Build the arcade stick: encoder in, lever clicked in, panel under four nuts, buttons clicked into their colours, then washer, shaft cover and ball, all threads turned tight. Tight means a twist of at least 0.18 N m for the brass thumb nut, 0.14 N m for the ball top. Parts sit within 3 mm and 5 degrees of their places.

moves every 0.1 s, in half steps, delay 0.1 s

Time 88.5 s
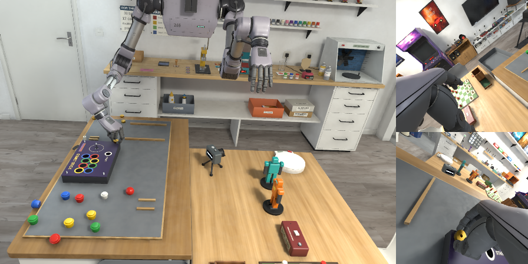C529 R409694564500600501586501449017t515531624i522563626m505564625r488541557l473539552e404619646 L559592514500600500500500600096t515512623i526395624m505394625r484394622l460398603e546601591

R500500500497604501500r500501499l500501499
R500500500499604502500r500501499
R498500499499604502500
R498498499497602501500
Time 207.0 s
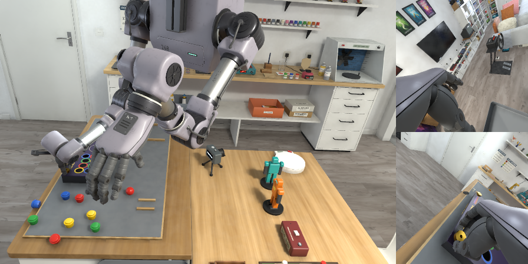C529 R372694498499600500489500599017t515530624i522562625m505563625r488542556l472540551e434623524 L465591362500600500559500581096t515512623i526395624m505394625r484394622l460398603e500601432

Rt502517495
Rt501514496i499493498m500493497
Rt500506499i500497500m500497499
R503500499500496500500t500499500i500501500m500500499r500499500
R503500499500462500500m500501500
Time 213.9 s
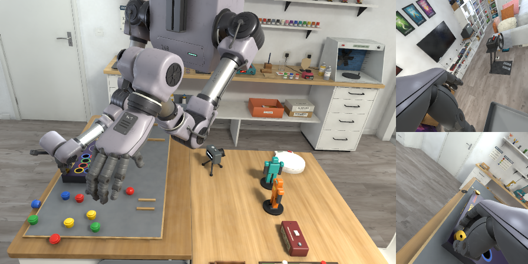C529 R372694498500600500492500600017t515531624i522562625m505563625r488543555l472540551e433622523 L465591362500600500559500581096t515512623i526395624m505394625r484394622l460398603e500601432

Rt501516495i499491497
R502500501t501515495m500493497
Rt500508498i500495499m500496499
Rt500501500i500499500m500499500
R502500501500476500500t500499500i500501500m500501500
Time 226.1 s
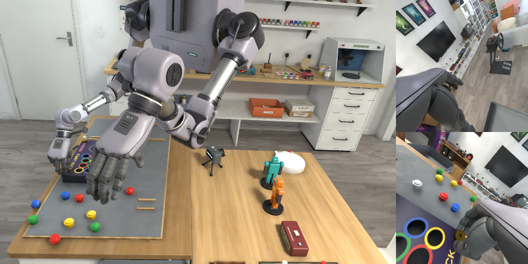C529 R372694498501600501486501401018t515530624i522564626m505563624r488542556l472539551e428618574 L465592362500600500559500581096t515512623i526395624m505394625r484394622l460398603e500601432

R501500498499606504500
R501500498501602503500t504520493
R501500498501606503500i499488496
R501500498501606503500t504519494m500494498
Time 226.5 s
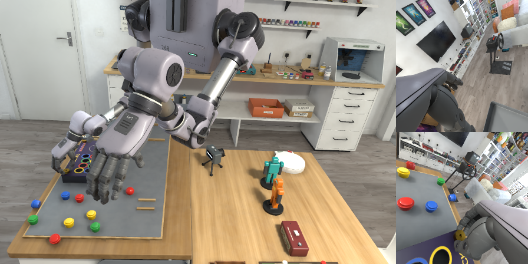C529 R372694498502600500420501440017t514531624i522564625m505562624r488543556l472540551e446623568 L465592362500600500559500581096t515512623i526395624m505394625r484394622l460398603e500601432

R501500498503610503500
R499500497504610501500t503518494m500495498
R499500497502608501500t503517494i499489496
R499500497502610501500t503516495i499489497
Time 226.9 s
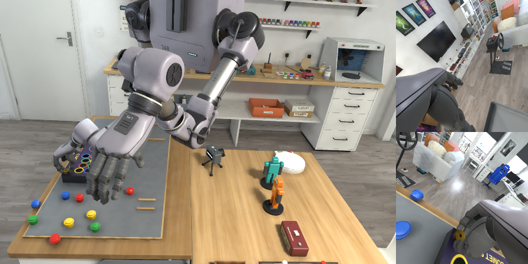C529 R372694498501600499403501525017t514531624i522564625m505562624r488543556l472540551e451626546 L465592362500600500559500581096t515512623i526395624m505394625r484394622l460398603e500601432

R499500497502608501500t504517495
R498498499502608501500t504520494i499488497m500494498
R498498499503608499500
R498500499503604499500t504518494i499489496m500495498
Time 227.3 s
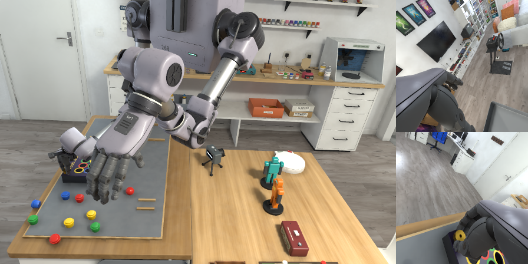C529 R372694498500600498443501582017t514530624i522563626m505562624r488543556l472540551e444625533 L465592362500600500559500581096t515512623i526395624m505394625r484394622l460398603e500601432

R498498499503572499500t504516495i499490497m500496499
R498498499503530499500t504514496i499491497m500497499
Rt504513496
Rm500497499
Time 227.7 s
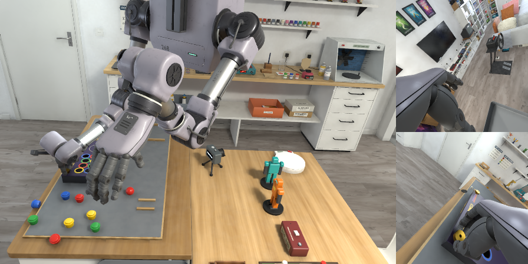C529 R372694498500600500492500600017t515530624i522564626m505562624r488543556l472540551e433622523 L465592362500600500559500581096t515512623i526395624m505394625r484394622l460398603e500601432

Rt503510497i499493498m500498499
Rt501505499i500497499m500499499
R498500499500496500500t499500500i500501500m500501500
R500500500500462500500t500499500
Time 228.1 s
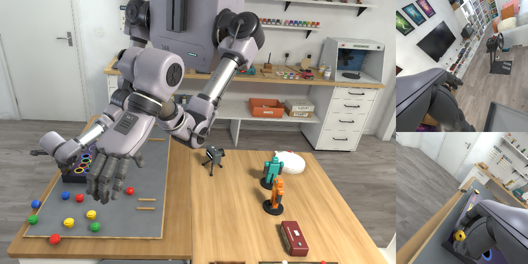C529 R372694498500600500491500600019t514529624i522565626m505563624r488543556l472540551e433622523 L465592362500600500559500581096t515512623i526395624m505394625r484394622l460398603e500601432

R500500500500422500500i500501500m500501500
R502500501500400500500t501499500
R500500500500392500500t500498500i500502500m500502500
R502500501500390500500t500496500i500504500m500504500
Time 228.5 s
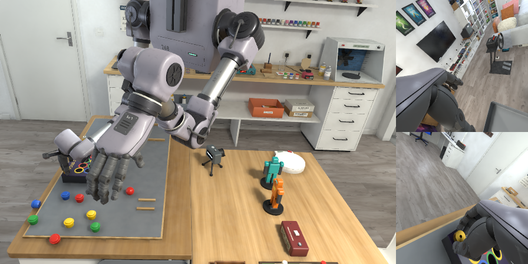C529 R372694498501600500439500579022t515528624i522566626m505564625r488543556l472540551e442625531 L465591362500600500559500581096t515512623i526395624m505394625r484394622l460398603e500601432

R502500501497390501500t500496500m500503500
R502500501497392501500t500498500m500502500r500498503l500499503
R501500503497392501500r500499505l501498505
R502500501498392499500m500501501r500499505l501498506
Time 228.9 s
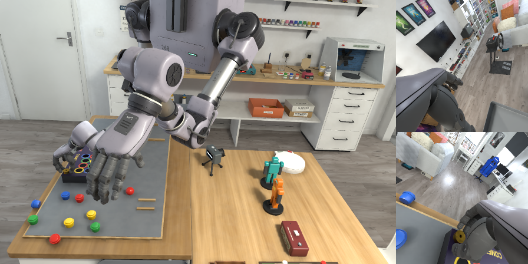C529 R372694498500600501400500500030t515524624i522569626m505568625r488542558l473539554e452626554 L465591362500600500559500581096t515512623i526395624m505394625r484394622l460398603e500601432

R501500503498392499500r500499506
R500500500498394499500m500501500r500499505l500500503
R497500501498396499500r500499504l500500502
R498498499496398499500
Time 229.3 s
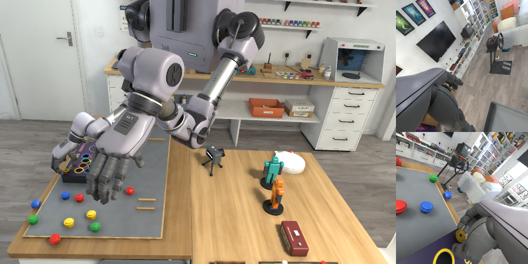C529 R372695498500600502429501430030t515524624i522569626m505569625r489541565l473538559e445622569 L465592362500600500559500581096t515512623i526395624m505394625r484394622l460398603e500601432

R500498500496396499500
R500498500499396497500
R500500500499394497500
R498498499499392497500
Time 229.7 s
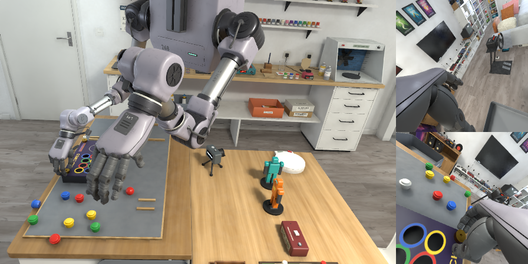C529 R372695498499600501500501400030t515524624i522569626m505569625r489540566l473538559e425617574 L465592362500600500559500581096t515512623i526395624m505394625r484394622l460398603e500601432

R498498499499392496500
R499496497499392496500
R501496498499392497500
R501498498501394496500
